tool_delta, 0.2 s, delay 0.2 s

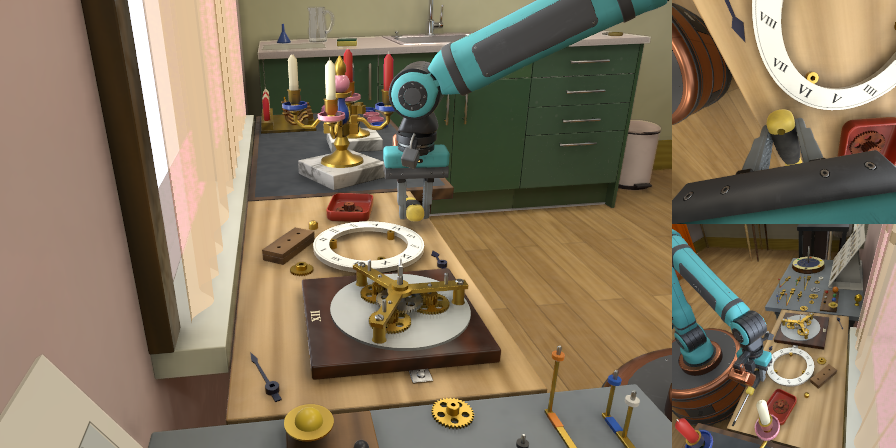R 134 387 957, 1 100 5, -100 1 1, 32. Camera 417, -1 39 92, 100 3 0

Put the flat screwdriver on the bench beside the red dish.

R503500515499505500497
